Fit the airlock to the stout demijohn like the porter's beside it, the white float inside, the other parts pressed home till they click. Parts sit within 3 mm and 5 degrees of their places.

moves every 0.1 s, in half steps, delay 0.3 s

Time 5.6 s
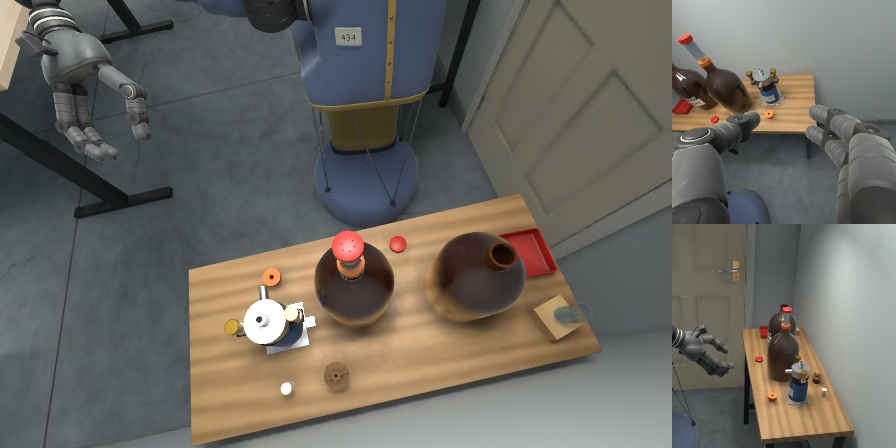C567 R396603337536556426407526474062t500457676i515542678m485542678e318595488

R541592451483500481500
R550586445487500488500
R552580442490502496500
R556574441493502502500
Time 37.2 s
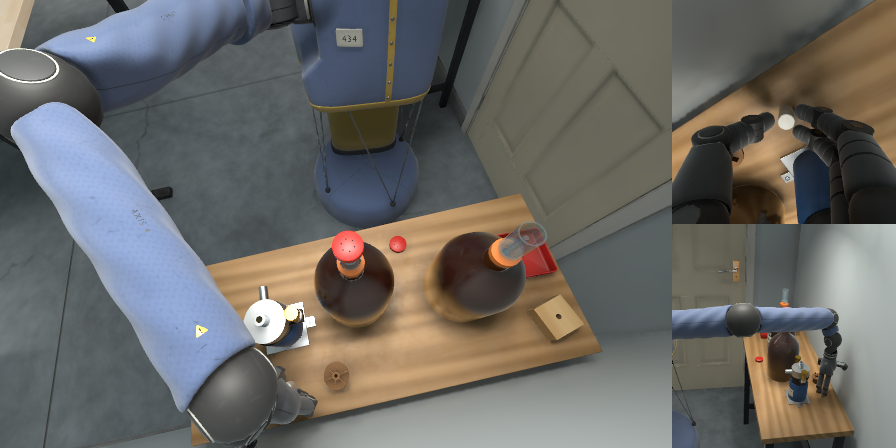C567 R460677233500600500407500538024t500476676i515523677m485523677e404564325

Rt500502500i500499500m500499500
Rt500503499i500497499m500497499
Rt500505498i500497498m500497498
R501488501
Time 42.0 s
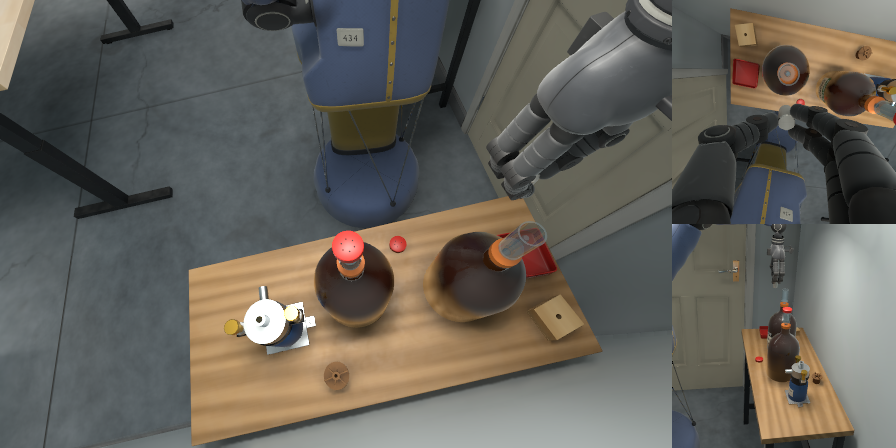C567 R553581299499600500405499470013t500482676i515517677m485517678e463491373

hold
R506498494499500501500
R509498481
R516500460497500503500
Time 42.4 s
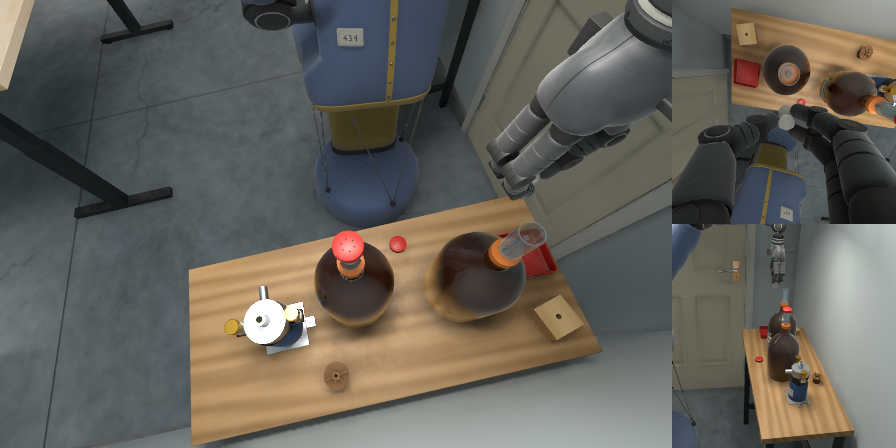C567 R553581299500600500405500470013t500482676i515517677m485517678e463492372

R521502446497500503500
R520504450497500503500
R513508463497500503500
R507514481
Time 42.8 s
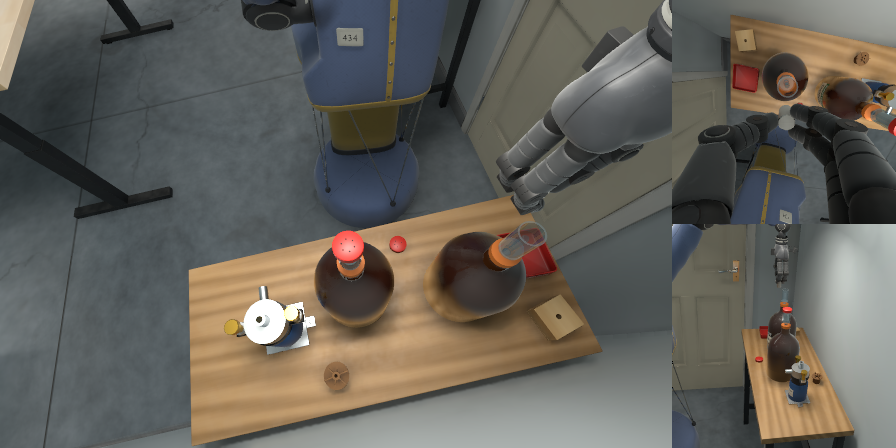C567 R554581294499600500405499470013t500482676i515517677m485517678e468492372

R503520494
R501524501
R502528504
R503526503
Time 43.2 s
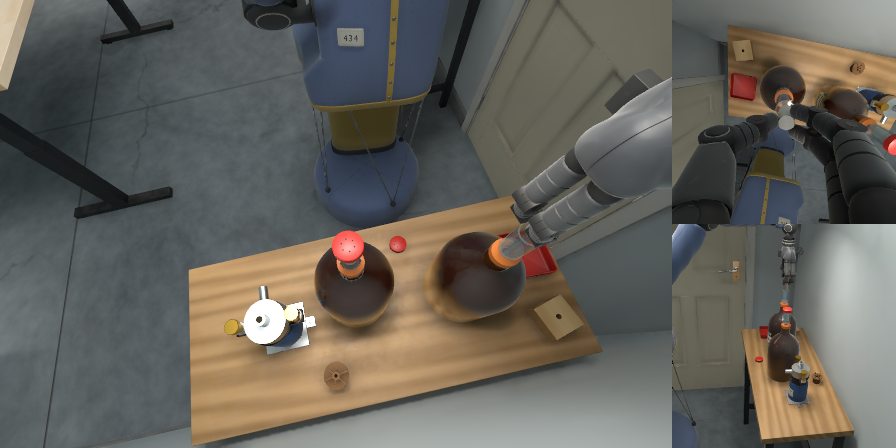C567 R557584285497600499405497470013t500482676i515517677m485517678e477495370

R503520503
hold
R502500504
hold
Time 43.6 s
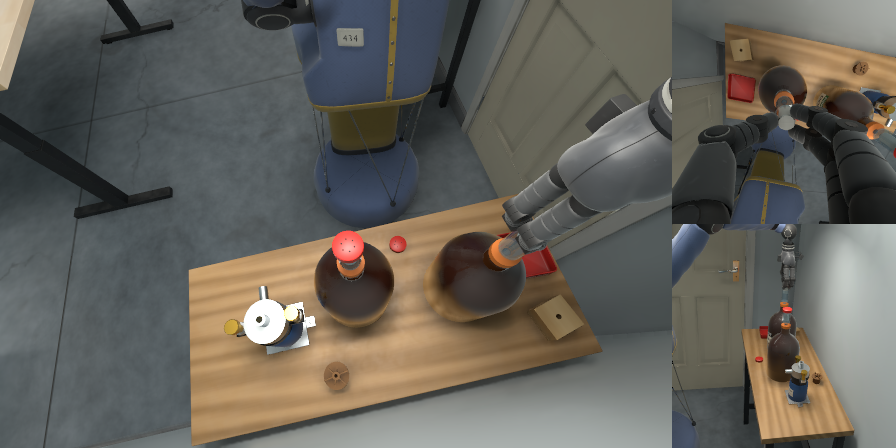C567 R557590285497600498405497470013t500482676i515517677m485517678e475497367

hold
R501498501t500505499i500496499m500496499
hold
R501498501t500501500i500499500m500499500
Rt500499500i500501500m500501500
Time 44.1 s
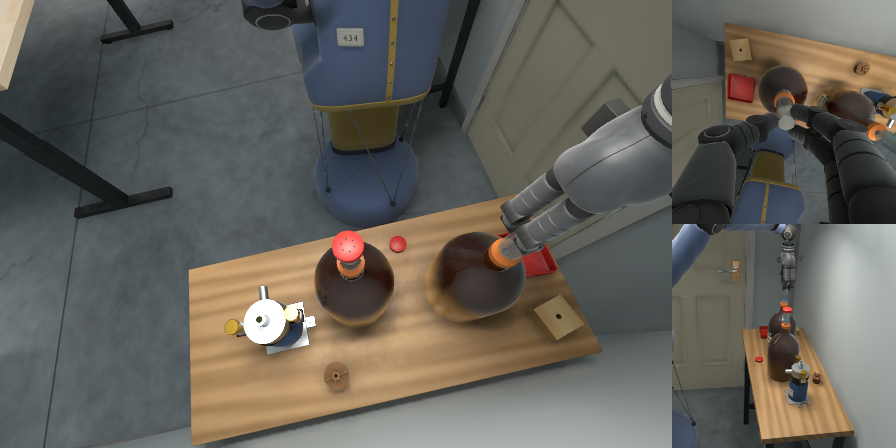C567 R557591286497600498405497470013t500482676i515517677m485517678e474498366

Rt500497500i500503500m500502500
Rt500496500i500504500m500504500
hold
Rm500503500
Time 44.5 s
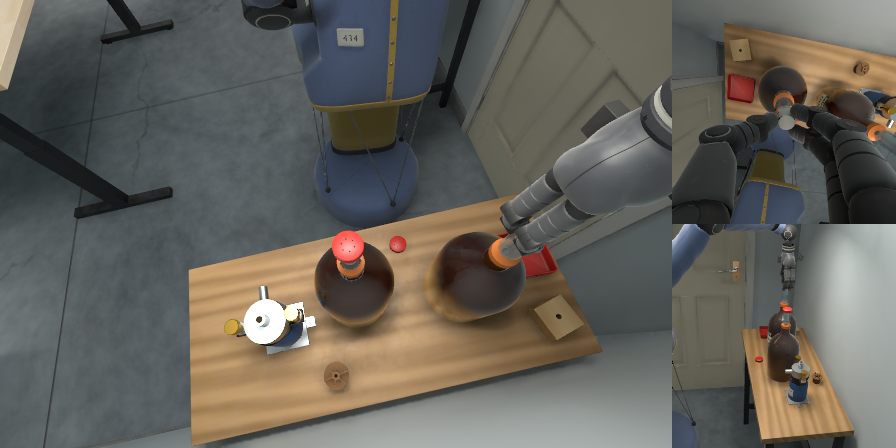C567 R557591285497600498405497470014t500481676i515517678m485517678e474498366

Rt500499500
Rt500496500i500504500m500504500
R503492503497500500500t500488500i500512500m500512500
R500486503494500497500t500484500i500516500m500516500
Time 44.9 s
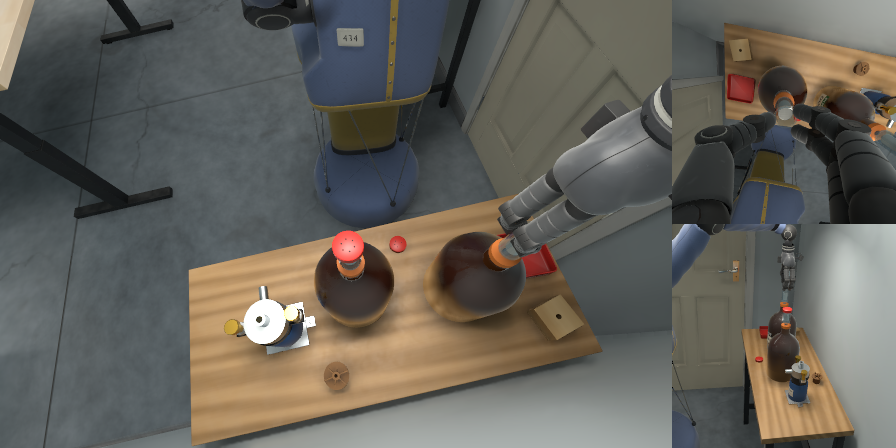C567 R557591285497600498405497470021t500478676i515521678m485521678e474498366

R497486506487500496500
R494490506480500492500
R495492509473498488500
R495490509469498487500
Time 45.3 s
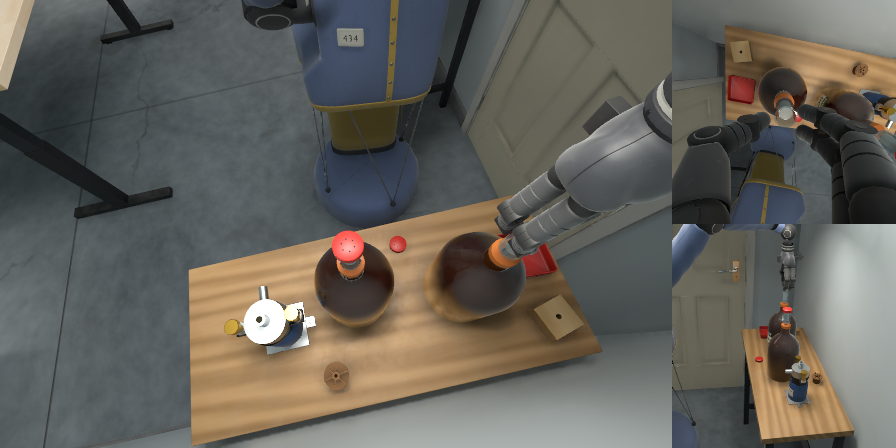C567 R557590285498600496405497470041t500467677i515530678m485531678e472497366

R495490509471500487500
R499492507476500488500
R500494506483500492500
R502496504490500496500
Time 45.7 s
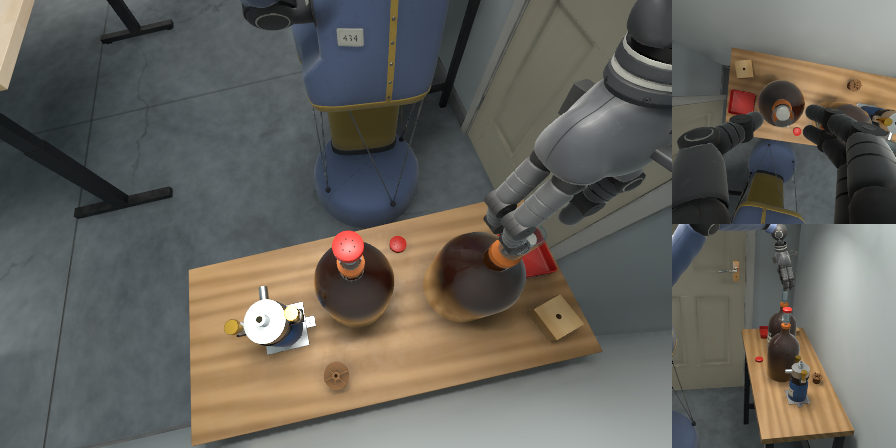C567 R555588286505597478405498470055t500461677i515538678m485538678e457495367

R502496504494500497500
hold
hold
hold
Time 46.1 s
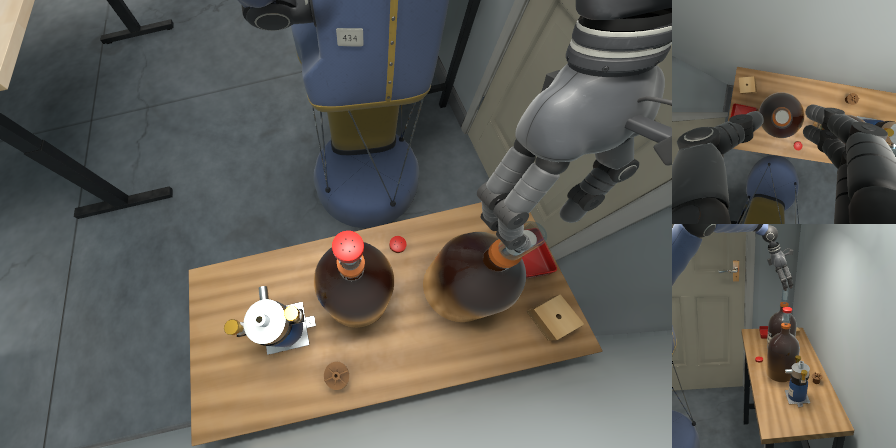C567 R555587286511593465405500470055t500461677i515538678m485538678e448494369

hold
R499494513499498501500
R494494524497496500500
R486502544494490500500
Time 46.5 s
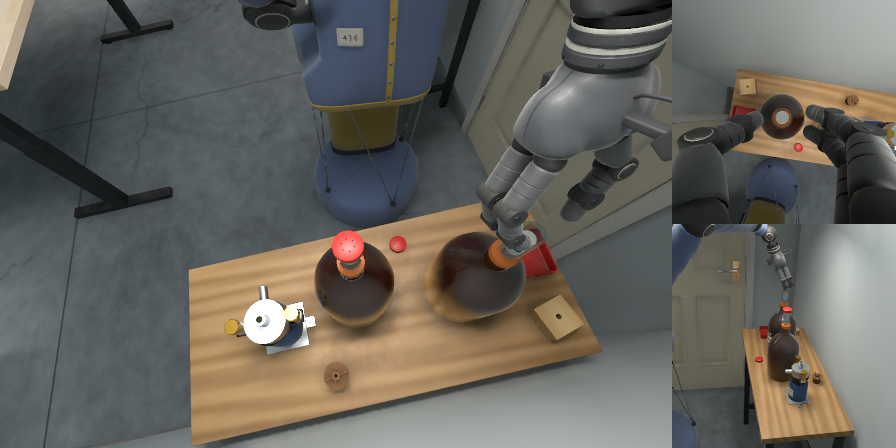C567 R555587286512593464405500470055t500461677i515538678m485538678e447494369

R476518557489484500500
R469546559484480499500
R465574552484478499500e426514496
R464590538486476498500e434524482
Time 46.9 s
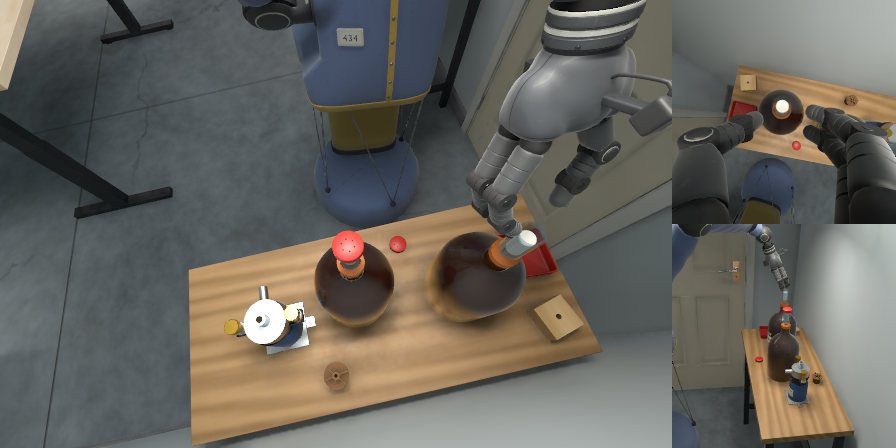C567 R552588293513591462406499465055t500461677i515538678m485538678e442492371

R465596528487476499500e441532472
R465600522489478500500e447538463
R468598519490478502500e452542460
R469596521492476500500e457546459
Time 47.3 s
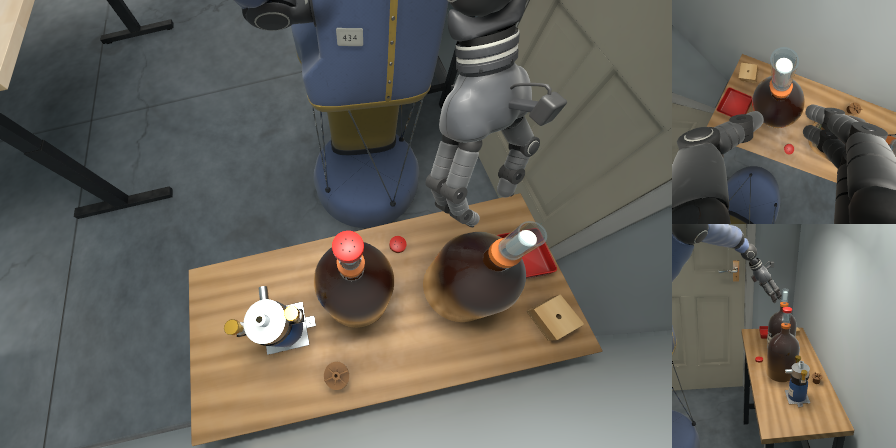C567 R545604302522586454413495450055t500461677i515538678m485538678e428494371

R472598523492476500500e459548456
R472600526492478500500e465554450
R477600527490480499500e468560447
R477600525491482497500e467568444
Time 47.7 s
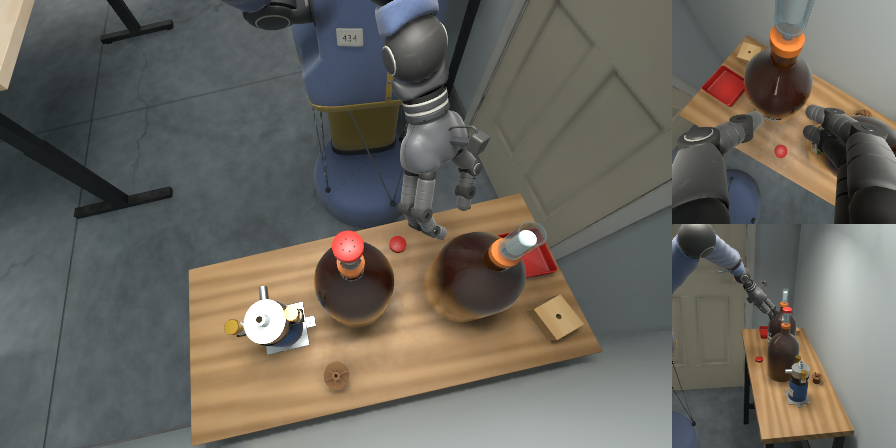C567 R538626306529582452423490437055t500461677i515538678m485538678e419502364

R475602523491482497500e463578440
R472600521490484496500e457590437
R472600518489486495500e452602438
R475588512490488496500e446602446
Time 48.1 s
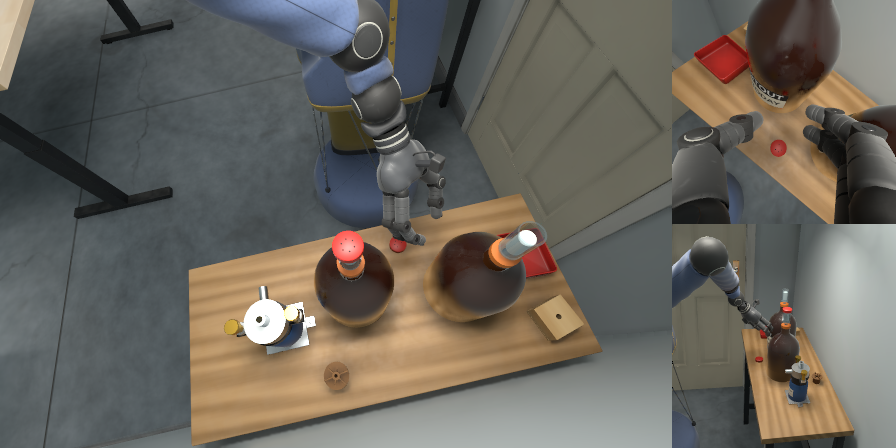C567 R532648311537579451433486427055t500461677i515538678m485538678e413514353

R479572508493490496500e445596459
R485550505494494497500e447584469
R490530504e454570479
R497512503499498499500e467544491
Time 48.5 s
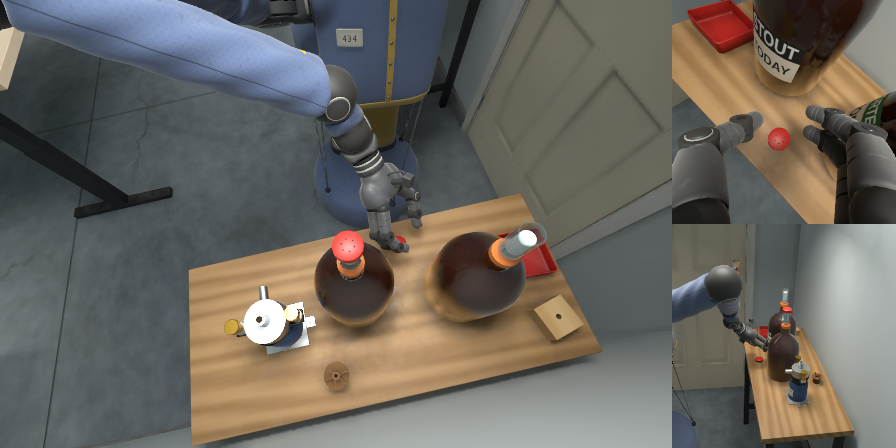C567 R527668314545574450440482422055t500461677i515538678m485538678e405533340

hold
hold
hold
R501504501
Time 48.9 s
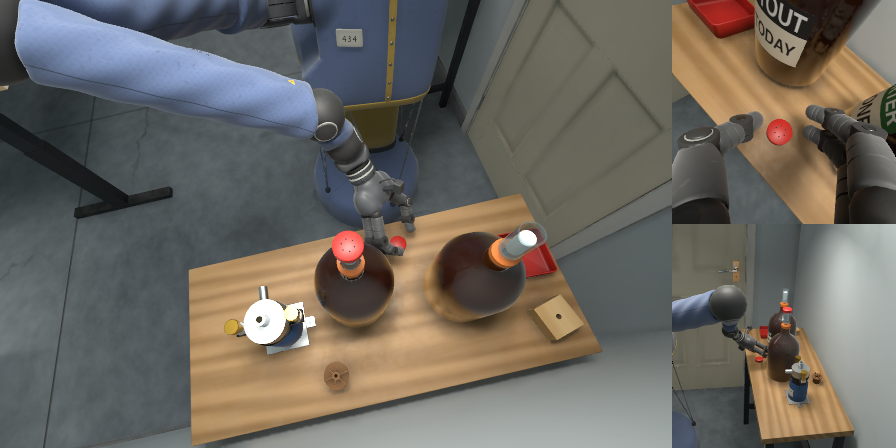C567 R524674314547572449442482421055t500461677i515538678m485538678e397546336

R499514501
R499524501
R499532501t500504500i500496500m500496500e481554482
R500530503t500503500i500498500m500498500e478558482
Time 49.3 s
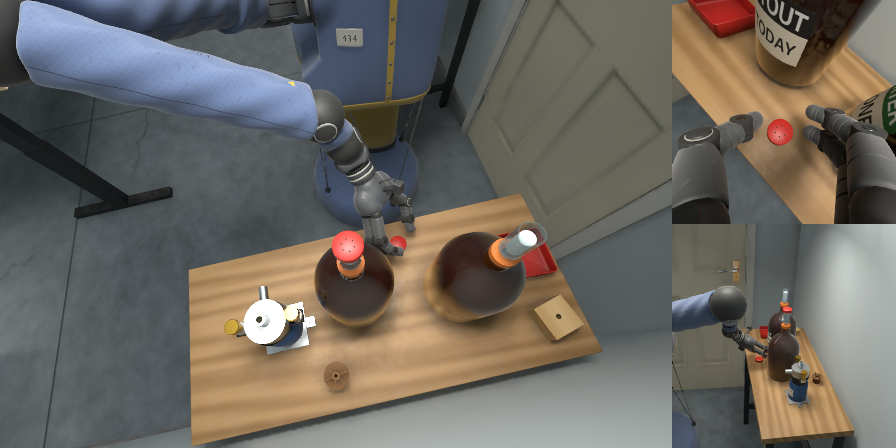C567 R524675314547572449442482420055t500461677i515538678m485538678e397547335

R499522501t500503500i500497500m500497500
Rt500502500m500498500
Rt500505499i500496499m500496499
R500508500t500508499i500494499m500494499
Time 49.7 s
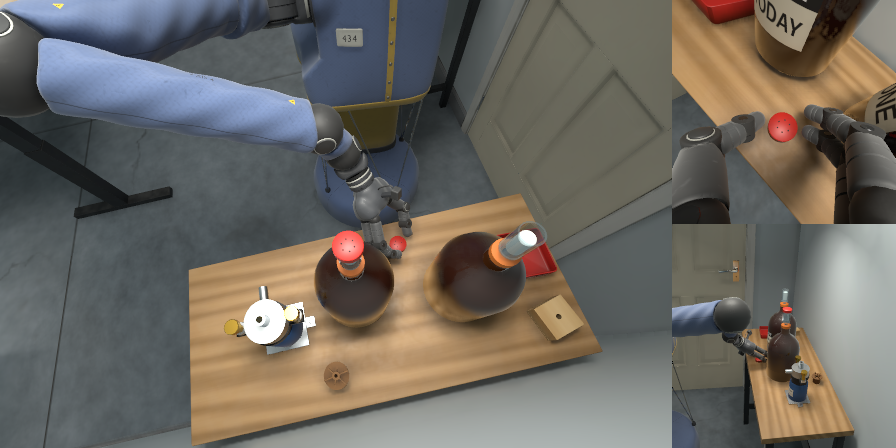C567 R524681315547572449442482420050t500464676i515536678m485536678e395556332

Rt500500501i500500501m500500501
R500506500497500503500t500502501i500498501m500498501
Rt500503501i500496501m500496501
Ri500495500m500495500
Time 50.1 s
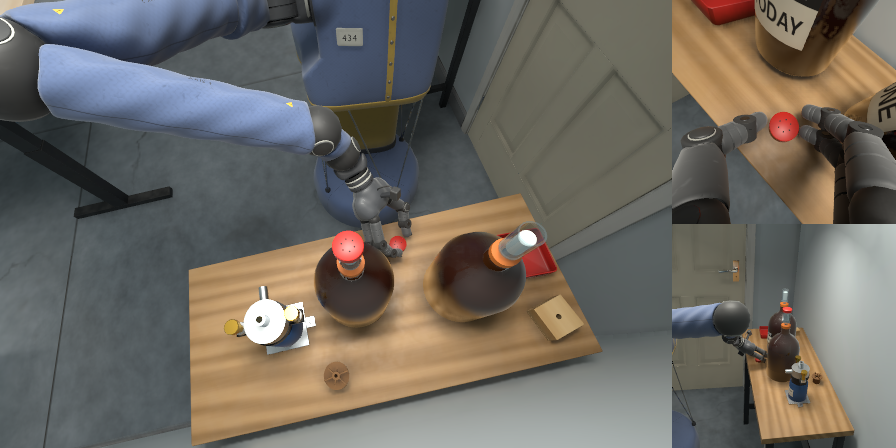C567 R524682315548572450442483420044t500466676i515532677m485532677e393558332

Rt500502500i500498499m500497499
Rt500506499i500496499m500496499
Rt500508498i500495498m500494498
R500504497m500495499
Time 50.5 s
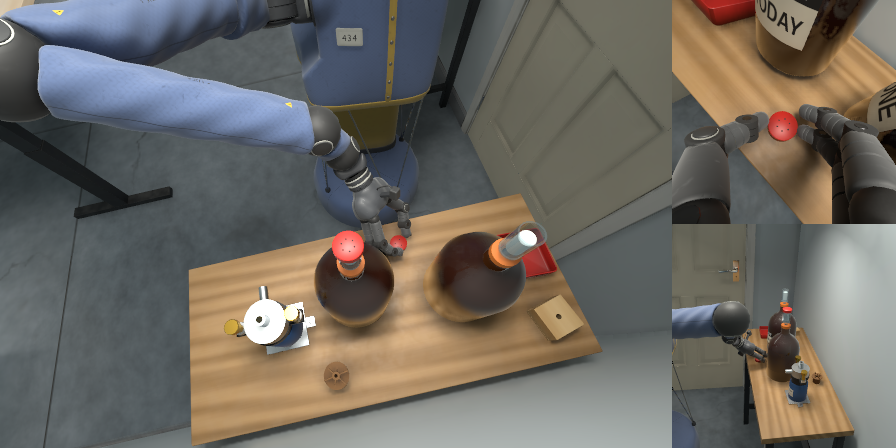C567 R524682315548572450442483420038t500468676i515528678m485529678e393558332

R500496497m500494498
R500484500
R503462503t500505499
R504446504t500502500i500502501m500495499e499450524
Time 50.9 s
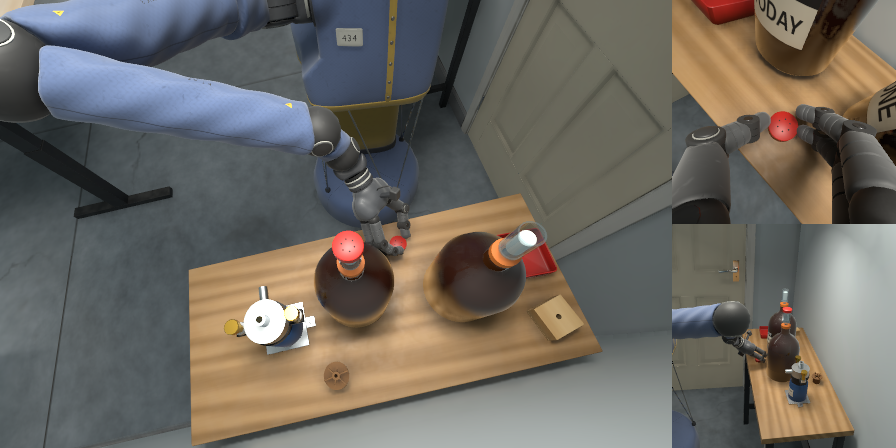C567 R524682315548572449442483420033t500471676i515524676m485529678e393558332

R503452503t500501500m500496499
R502468504
R501486501
hold
